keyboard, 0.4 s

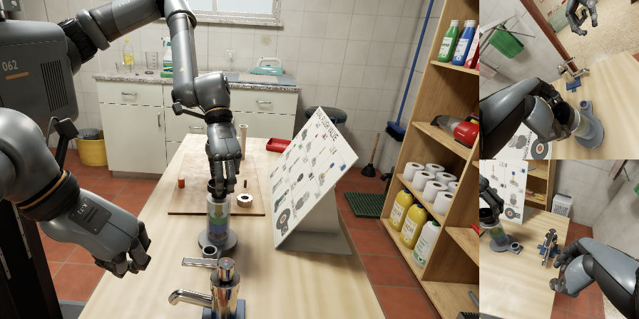R -164 330 357, -13 92 37, 96 21 -19, 22, tips 17 28 124, 25 66 125, 6 66 125, -13 40 67. L -30 347 617, 1 100 -1, -35 1 93, 47, tips 17 -15 123, 26 -79 124, 6 -79 124, -14 -43 56. Base. Camera 520, 2 42 91, 100 -5 0

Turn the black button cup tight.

L> d1 f1 e16 x15 thumb -1 5 2 index 0 -3 2 middle 0 -3 1
